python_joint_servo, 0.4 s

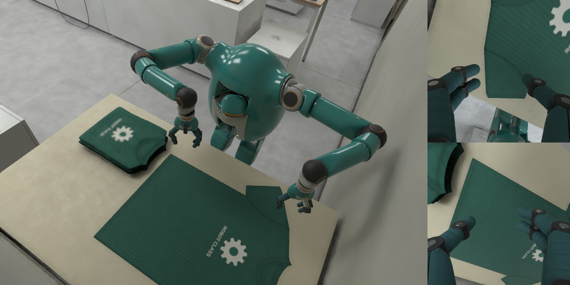R joints 103 39 -67 99 99 -96 -44, 421 -17 236, 0 0 -100, -59 81 0, 60, tips 0 -42 146, 12 35 147, -12 35 147. L joints 31 97 -15 109 -82 91 -28, 373 453 188, 0 0 -100, 59 -81 0, 60, tips 0 42 146, 12 -35 147, -12 -35 147. Torso joints 473. Base. Camera 975 443 1098, -55 -33 -76, -60 80 9
right.servo_j([1.794, 0.687, -1.177, 1.723, 1.725, -1.682, -0.770])
right.gripper.move(0.060)
right.move_thumb(0.000, -0.042, 0.146)
right.move_index(0.012, 0.035, 0.147)
right.move_middle(-0.012, 0.035, 0.147)
left.servo_j([0.541, 1.694, -0.267, 1.896, -1.426, 1.588, -0.492])
left.gripper.move(0.060)
left.move_thumb(0.000, 0.042, 0.146)
left.move_index(0.012, -0.035, 0.147)
left.move_middle(-0.012, -0.035, 0.147)
torso.move(0.473)
base.move(0.000, 0.000, 0.000)

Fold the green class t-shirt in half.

right.servo_j([1.726, 0.740, -1.211, 1.732, 1.669, -1.635, -1.096])
right.gripper.move(0.045)
right.move_thumb(0.000, -0.035, 0.146)
right.move_index(0.012, 0.031, 0.147)
right.move_middle(-0.012, 0.031, 0.147)
left.servo_j([0.555, 1.638, -0.317, 1.840, -1.488, 1.572, -0.274])
left.gripper.move(0.045)
left.move_thumb(0.000, 0.034, 0.146)
left.move_index(0.012, -0.031, 0.147)
left.move_middle(-0.012, -0.031, 0.147)
